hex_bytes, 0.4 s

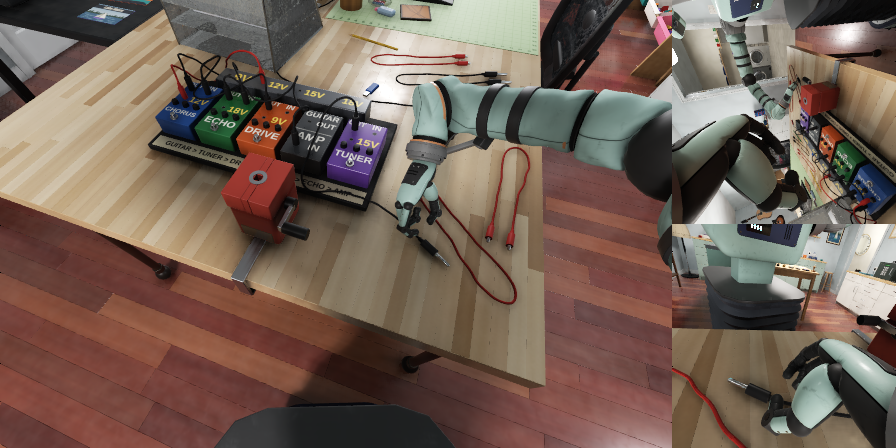R 152 441 270, 34 83 -45, -80 0 -60, 13, tips 14 21 90, 14 57 92, 6 37 63. L -426 173 298, 21 64 74, -96 0 27, 13, tips 14 -21 90, 14 -57 92, 5 -37 62. Base. Head -1 44. Camera 474, 1 84 54, 100 -1 0

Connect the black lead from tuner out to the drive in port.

80380998F8118007F0D50800800800800800800800800800800800800800800800D58800800800800800800800800800800800800800800
